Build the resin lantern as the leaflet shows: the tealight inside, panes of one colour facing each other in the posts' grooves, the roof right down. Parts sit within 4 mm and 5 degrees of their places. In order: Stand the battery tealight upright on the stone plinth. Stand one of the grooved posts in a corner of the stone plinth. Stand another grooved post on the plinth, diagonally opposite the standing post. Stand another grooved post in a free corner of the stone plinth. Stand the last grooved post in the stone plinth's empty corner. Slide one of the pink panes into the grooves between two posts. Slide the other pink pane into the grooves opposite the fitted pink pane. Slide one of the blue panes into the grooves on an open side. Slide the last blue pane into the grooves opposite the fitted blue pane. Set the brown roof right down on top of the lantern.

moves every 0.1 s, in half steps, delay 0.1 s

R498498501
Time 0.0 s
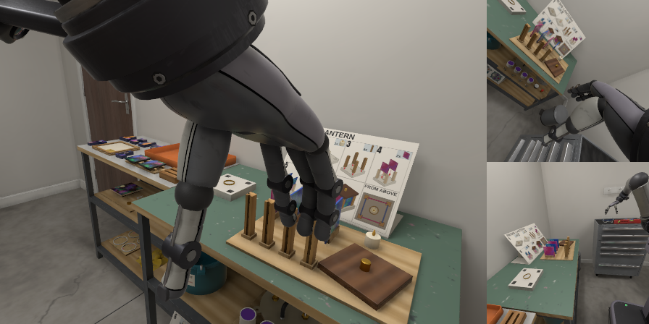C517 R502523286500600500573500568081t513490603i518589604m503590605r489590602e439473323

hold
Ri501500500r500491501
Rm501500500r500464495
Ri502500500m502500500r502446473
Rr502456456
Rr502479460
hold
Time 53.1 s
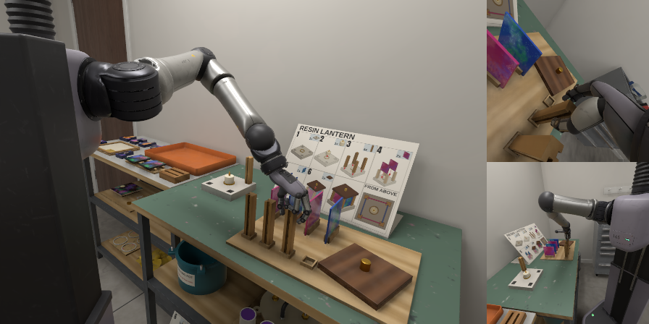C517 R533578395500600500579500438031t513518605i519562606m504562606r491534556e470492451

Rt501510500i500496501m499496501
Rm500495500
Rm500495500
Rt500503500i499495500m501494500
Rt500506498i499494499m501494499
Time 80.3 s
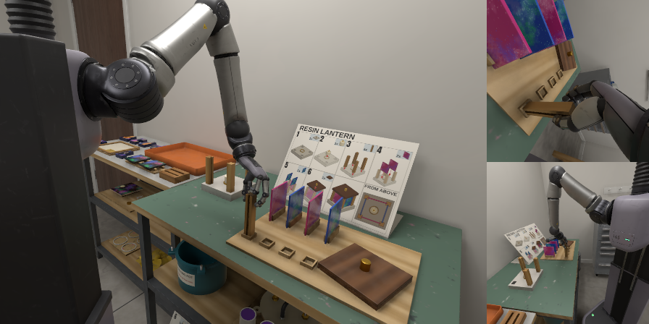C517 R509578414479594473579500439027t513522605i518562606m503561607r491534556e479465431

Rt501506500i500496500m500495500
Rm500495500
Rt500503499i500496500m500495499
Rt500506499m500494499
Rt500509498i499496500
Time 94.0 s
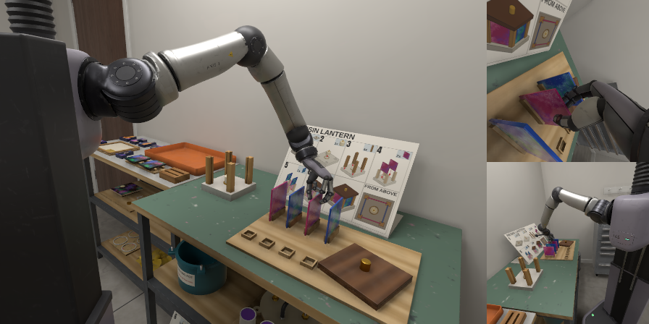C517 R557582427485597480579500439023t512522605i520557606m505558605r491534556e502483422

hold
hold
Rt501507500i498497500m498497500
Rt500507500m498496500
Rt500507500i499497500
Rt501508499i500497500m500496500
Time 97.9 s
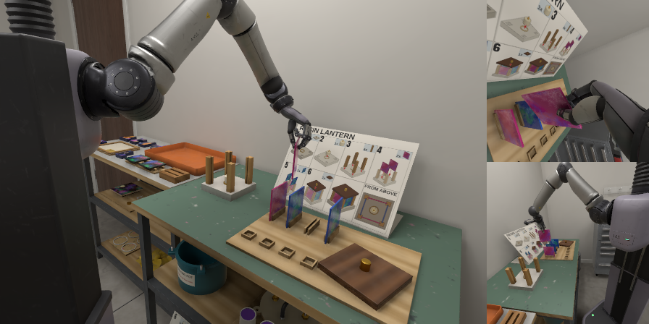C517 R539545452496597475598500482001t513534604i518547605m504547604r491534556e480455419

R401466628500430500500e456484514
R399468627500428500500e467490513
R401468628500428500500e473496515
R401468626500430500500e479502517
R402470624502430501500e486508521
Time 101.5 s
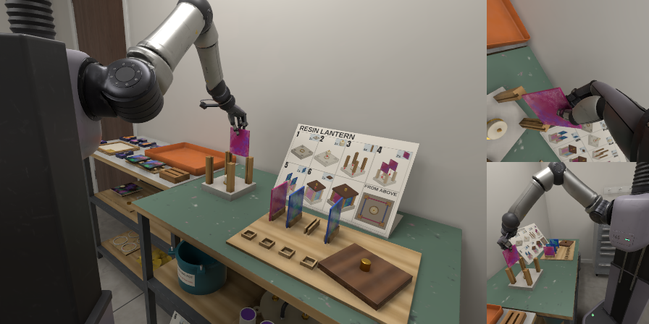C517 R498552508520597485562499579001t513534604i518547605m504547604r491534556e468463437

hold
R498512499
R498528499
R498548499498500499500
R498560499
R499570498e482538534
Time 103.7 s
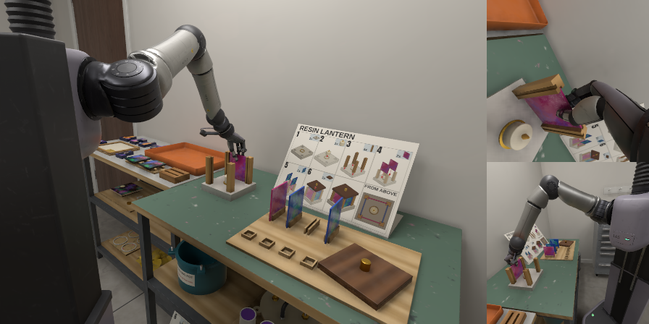C517 R498578509521597484562500579005t513532604i518549605m504549604r491534556e462479449

Rt500491500i500506500m500506500
Rt500492500i501505500m501505501
Ri501504500
hold
R498488499i501501500m501501500
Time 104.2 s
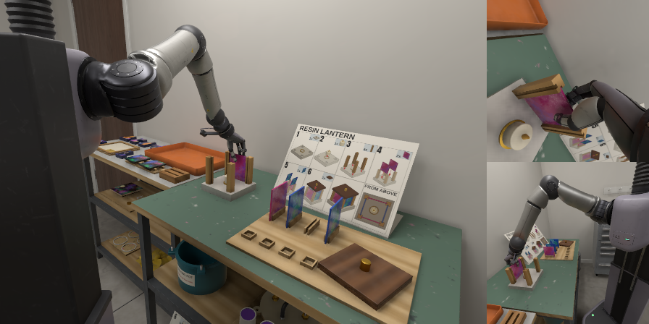C517 R498578509521597484562500579021t513523604i519556605m505556605r491534556e462479449

R498472499t500499500
R503452490502504501500
R509438477500514500500
R520442458500528500500
R532460439500542500500
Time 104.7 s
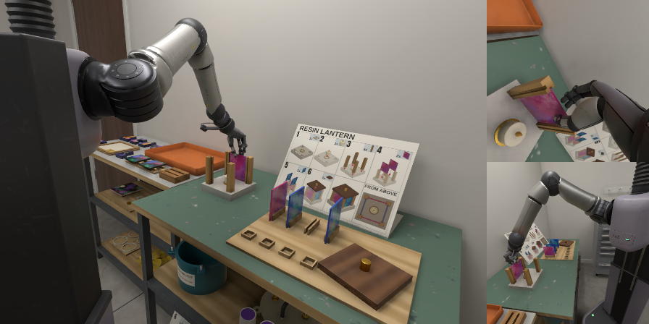C517 R499570507520597484565499576022t513522604i520557605m506557605r491534556e464472445

R544480421500554500500e508476479
R550492412500562500500e509484484
R551498409498564499500e514490487
R552500407498566499500e520492487
R552500407498566499500e527496487
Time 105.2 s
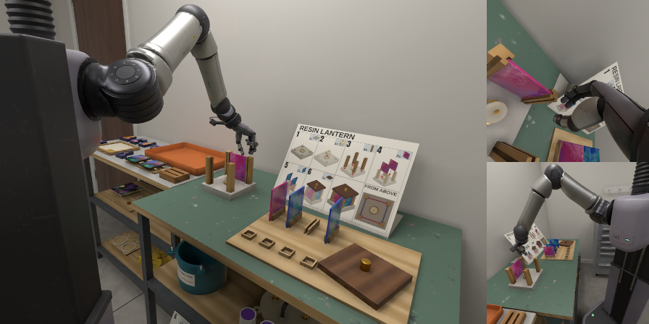C517 R509567489511597477590500543023t513522604i520557605m506557605r491534556e467468441

R552500407500566500500e529498485
R554500407500564500500e534498485
R554500405500564500500e536500483
R552500405498564499500e540502482
R552500407498564499500e543506479
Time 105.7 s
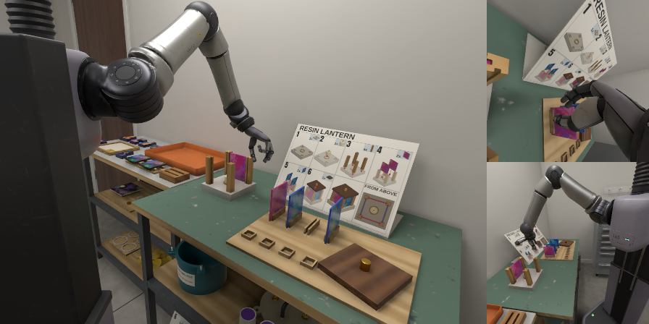C517 R520567469499597475600500495023t513522604i520557605m506557605r491534556e474467437

R551500409500564500500e546508478
R548502412500560500500e544510477
R544508421500554500500e543514481
R536516431498546499500e539520486
R527526450498536499500e533526495
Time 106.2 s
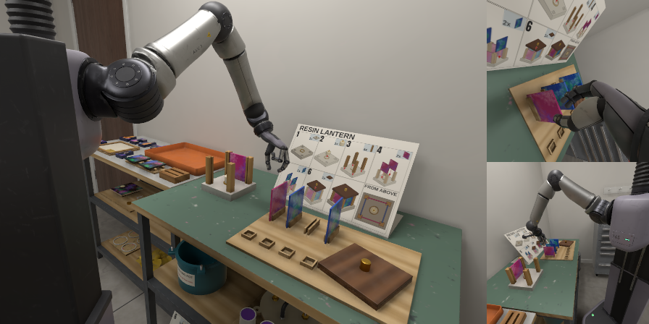C517 R530569450487597478587500451023t513522604i520557605m506557605r491534556e483469432

R516532467498522499500e524528503
R507528483500512500500e515522506
hold
hold
R498500499
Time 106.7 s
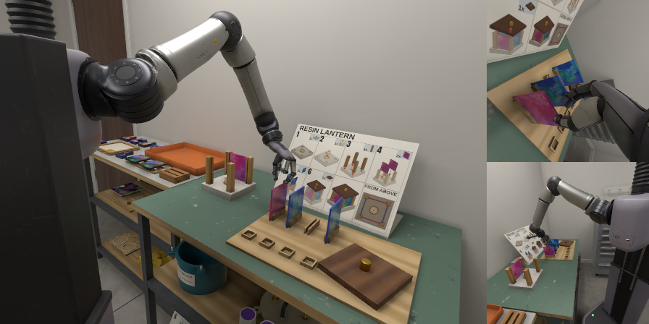C517 R533574444484597479580500440023t513522604i520557605m506557605r491534556e486473433

hold
hold
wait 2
R498508499
R498518499
R498528499
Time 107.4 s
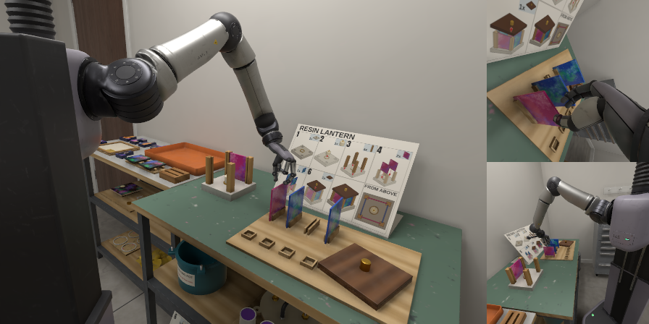C517 R533576444484597479580500440023t513522604i520557605m506557605r491534556e487474433

R498532499
R498534499
R498530499
R498520499
hold
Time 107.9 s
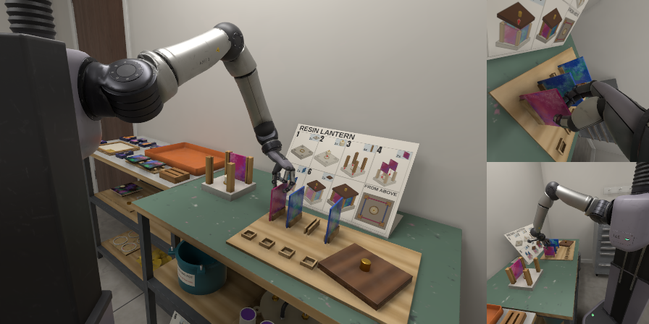C517 R533582444484597479580500440023t513522604i520557605m506557605r491534556e488479435

hold
hold
Rt500507500i498497500m498497500
Rt500506500m498496500
Rt500506500i499497500
Rt501507499i500497500m499496499
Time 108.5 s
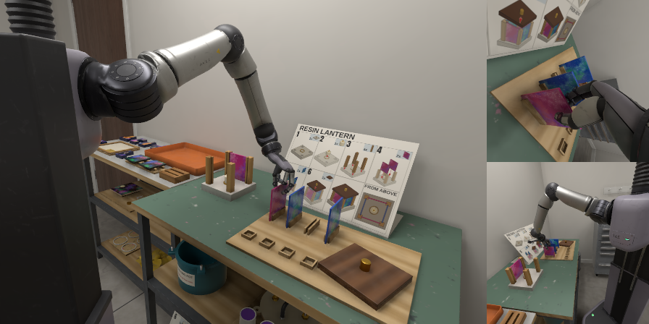C517 R533583444484597479580500440014t513527604i518554605m504553605r491534556e488480435

Rt501508499i500497500m500495499
Rt501507499i500497500
Ri500497500m500496499
Rt500504500i500497500m500496499
Rt500506499i500496500
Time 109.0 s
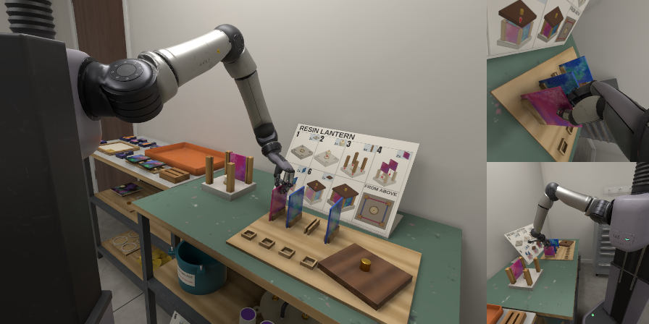C517 R533583444484597479580500440003t514534604i518550605m503549604r491534556e488480435

Rt500508498i499496499m500496499
Rt500509497i499495499
Rt500510496i499494498
Rt499509496
hold
R499492498
R498484499
R498474499
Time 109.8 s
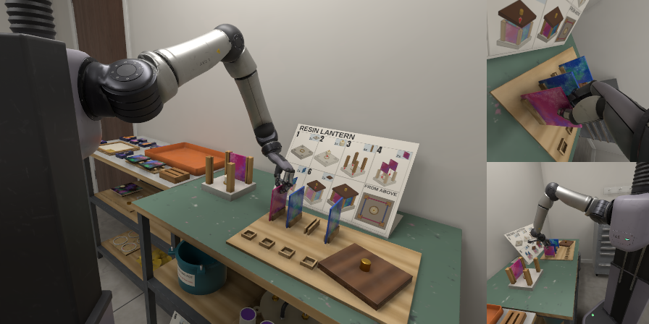C517 R533582444484597479580500440001t513535604i518548605m503549605r491534556e488479435

R498470499
R498468499
R498468499
R498474499
hold
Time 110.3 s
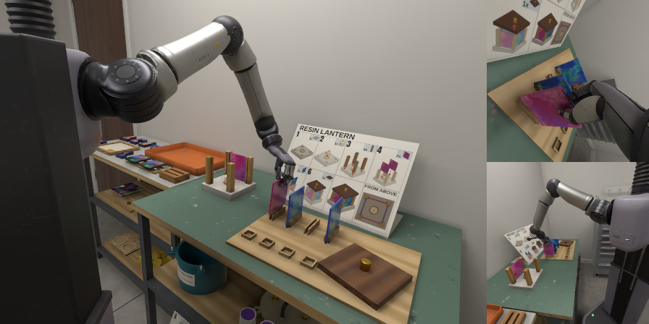C517 R533576445484597479580500440001t513535604i518548605m503549605r491534556e487474433

hold
hold
hold
R496478505500496500500e489488501
R492460514500490500500
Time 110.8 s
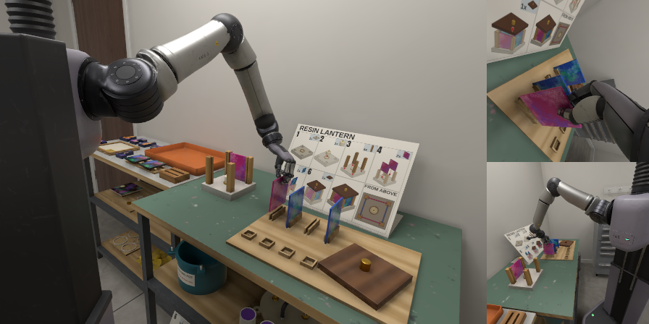C517 R533574445484597479580500441001t513535604i518548605m503549605r491534556e487474433

R485446537499478498500
R477444560499464498500
R467448584499450498500
R461452599499440498500
R453454605499434498500e451478513
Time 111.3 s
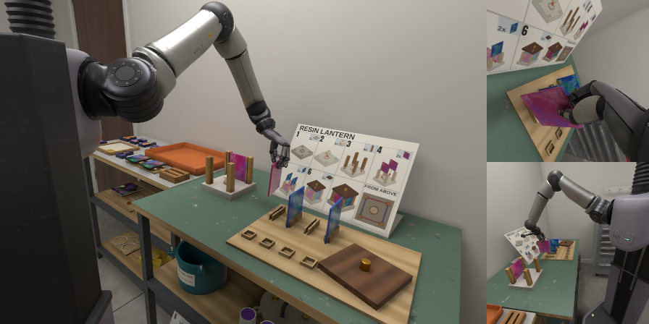C517 R529564458492597475594499465001t513535604i518548605m503549605r491534556e480467433

R444452600499432498500
R434452591499430498500
R425452580501430498500
R416452567501430498500
R408454553501430498500e446456476
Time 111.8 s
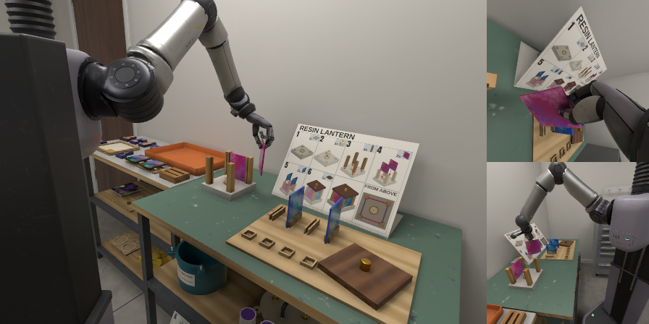C517 R516554478507596474599497517001t513535604i518548605m503549605r491534556e469460433

R397454539501432496500
R390452529501432496500
R385454517501434498500
R387458509501436498500
R399472504502444501500e453466460
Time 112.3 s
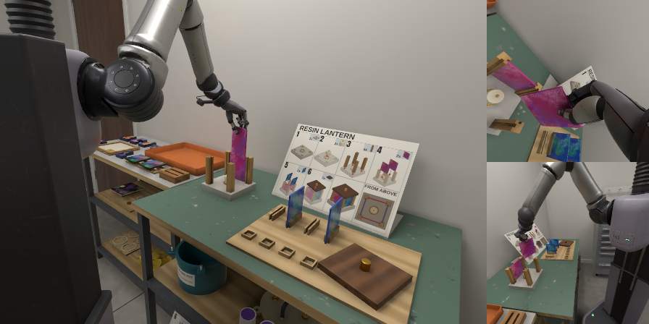C517 R493544486521596482578494563001t513535604i518548605m503549605r491534556e457450425

R414488502502452501500e458478473
R439510501500468500500
R462524502500480500500
R481530501
R492526500
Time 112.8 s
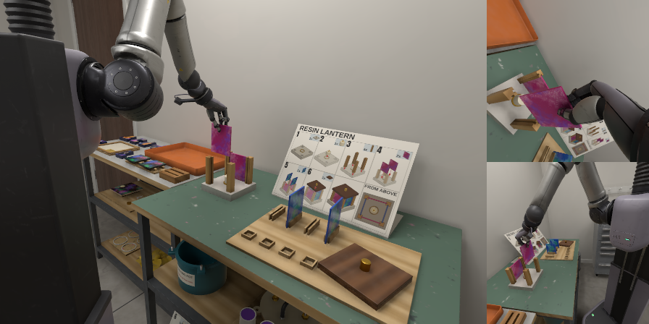C517 R481546487525596488560494580001t513535604i518548605m503549605r491534556e449448424

R496516499
hold
hold
hold
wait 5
R498502499501500498500
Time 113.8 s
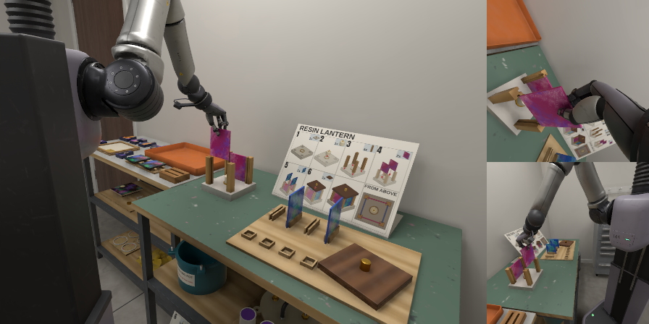C517 R481548487525596488560494580001t513535604i518548605m503549605r491534556e448449425

R498504499502500499500
R498506499503500497500
R498506499
R498508499
R498510499
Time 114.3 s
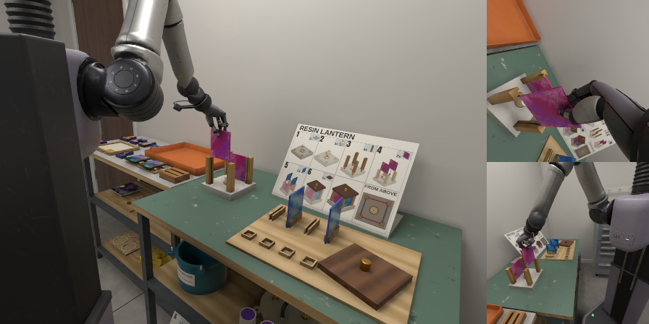C517 R481550487526596490560492580001t513535604i518548605m503549605r491534556e447450427

R498510499
R498508499
hold
hold
hold
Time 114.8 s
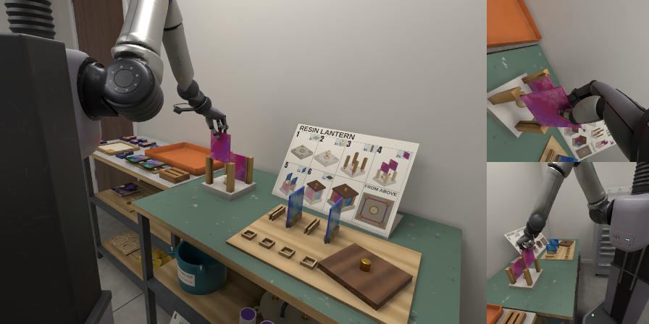C517 R481552487526596490560492580001t513535604i518548605m503549605r491534556e446451428

R499514498
R499530498
R498548499
R498560499
R498570499
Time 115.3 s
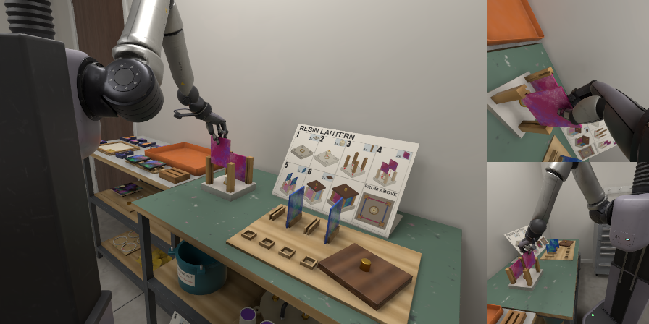C517 R481559487527596490560492580001t513535604i518548605m503549605r491534556e446455433

R498572499
R498570499
R497564497
R497552497
R499538498
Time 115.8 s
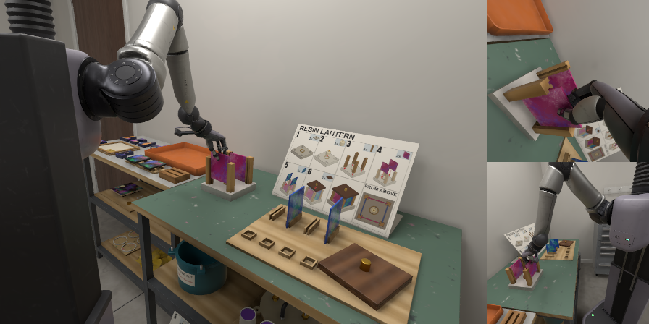C517 R481574487527596489560492580001t513535604i518548605m503549605r491534556e449465443

R498526499
R498518499
hold
hold
R497500497
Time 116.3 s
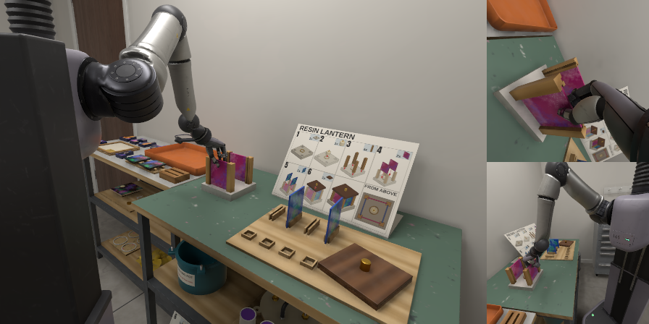C517 R481578487527596490560492580001t513535604i518548605m503549605r491534556e450468445

hold
hold
hold
Rt499501500i500497499m500498499
Rt501500500i500499500m500499500
Rt500499500i500502500m500502500
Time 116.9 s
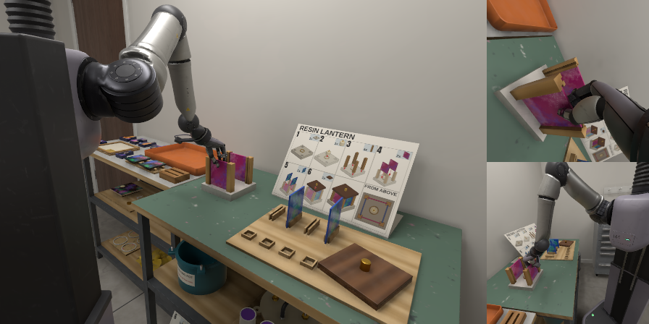C517 R481578487527596490560492580002t512534604i518548605m503549605r491534556e450468445

Rt500498499i500503500m500503500
Rt500497500i499504500m500505500
Rt500490500i500508500m500508500
Rt500490501i501506500m501505500
Ri502504500m502503500
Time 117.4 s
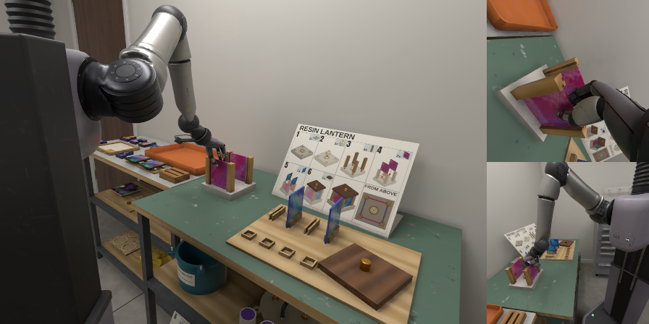C517 R481578487526596490560492580015t513528604i517555605m503555605r491534556e450469445

Rt500496500i502501500
Rt500498500
R498488499
R498468499t500499500
R509450490502504501500
